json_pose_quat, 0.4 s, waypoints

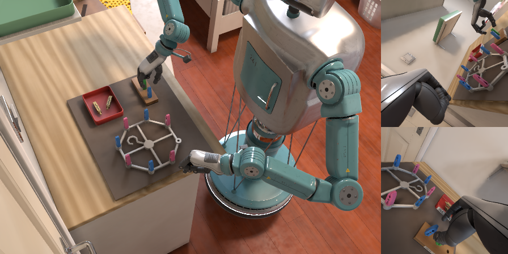R 452 -218 108, 4 0 -100, 100 -1 4, 18, tips 15 24 125, 15 70 125, 6 44 74. L 512 168 131, 44 -21 -87, -63 61 -47, 0, tips 21 -44 80, 17 -48 124, 6 -44 74. Base. Camera 844 666 1245, -31 -47 -82, -87 48 6
{"right": {"position": [0.452, -0.218, 0.108], "rotation": [0.016, 0.710, 0.704, 0.014], "gripper": 0.018, "thumb": [0.015, 0.024, 0.125], "index": [0.015, 0.070, 0.125], "middle": [0.006, 0.044, 0.074]}, "left": {"position": [0.512, 0.168, 0.131], "rotation": [0.165, -0.395, 0.883, -0.193], "gripper": 0.000, "thumb": [0.021, -0.044, 0.080], "index": [0.017, -0.048, 0.124], "middle": [0.006, -0.044, 0.074]}, "base": [0.000, 0.000, 0.000]}

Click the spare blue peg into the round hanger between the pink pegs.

{"right": {"position": [0.453, -0.218, 0.078], "rotation": [0.020, 0.707, 0.707, 0.016], "gripper": 0.009, "thumb": [0.015, 0.030, 0.125], "index": [0.015, 0.066, 0.125], "middle": [0.006, 0.044, 0.075]}, "left": {"index": [0.017, -0.047, 0.124], "middle": [0.006, -0.043, 0.075]}}
